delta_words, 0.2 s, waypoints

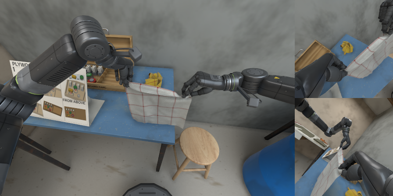R 154 335 340, -63 77 10, -76 -64 13, 0, tips 16 42 124, 26 49 125, 6 48 126, -10 43 56, -22 42 51. L -81 300 361, -1 100 -5, -34 -5 -94, 0, tips 15 -46 124, 25 -52 126, 4 -47 125, -12 -47 121, -28 -49 109. Base. Head 0 42. Camera 560, 0 73 69, 100 0 0

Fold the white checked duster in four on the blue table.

R right 4 up 1 away 16 tipaway 0t503529486i493485493m498485492r500500500l501499501 L up 1 away 14 tipaway 1t503475487i494519492m501507496r500500500l500499500 B499499500 E500500
